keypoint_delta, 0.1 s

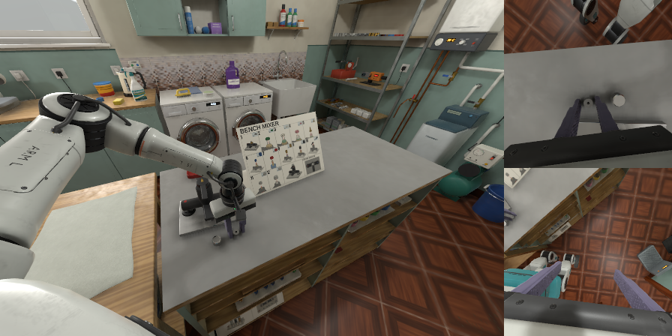R 391 122 -9, 0 100 0, 92 0 -38, 128. L -55 536 329, 0 100 0, -88 0 -47, 34. Base. Head 22 38. Camera 553, 0 61 79, 100 0 0

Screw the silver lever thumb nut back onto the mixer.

L500500500530500516470500484 B500500500 E499500
